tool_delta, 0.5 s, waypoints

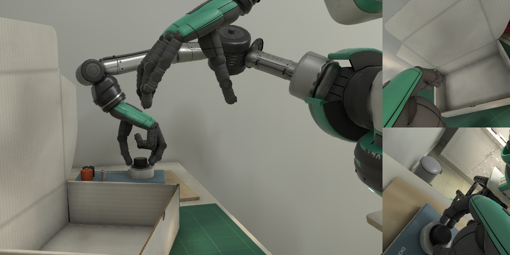R -115 222 988, 0 100 0, 98 0 21, 35, tips 15 21 124, 24 72 125, 6 71 125, -10 40 66, -21 39 60. L -3 52 620, 1 100 0, 99 -1 16, 96, tips 15 12 123, 21 -106 124, 4 -106 125, -13 -107 122, -28 -104 102. Base. Camera 296, 0 15 99, 100 1 0

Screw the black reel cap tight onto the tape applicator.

R502499499500500510474t502522495i499488498m500488497r500500498l501501497 L500500499501500500500 B500501500
